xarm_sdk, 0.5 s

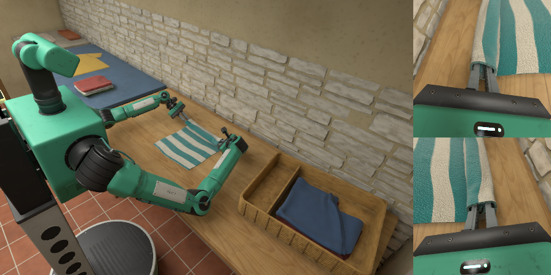R 756 -143 36, 27 78 -57, 90 0 43, 14. L 756 148 40, 27 -78 -57, -90 0 -43, 12. Base. Camera -72 -829 915, 56 55 -62, 72 -70 4
right.set_servo_cartesian([755.6, -143.0, 36.2, 142.9, -44.6, 117.8])
right.set_gripper_position(106)
left.set_servo_cartesian([756.5, 147.9, 40.1, -142.5, -44.4, -118.2])
left.set_gripper_position(90)
base.move(0.0, 0.0, 0.0)

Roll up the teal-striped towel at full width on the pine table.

right.set_servo_cartesian([753.3, -165.2, 45.4, 142.9, -44.7, 117.8])
right.set_gripper_position(105)
left.set_servo_cartesian([754.0, 169.6, 49.7, -142.5, -44.4, -118.3])
left.set_gripper_position(112)
base.move(0.0, -0.2, 0.0)
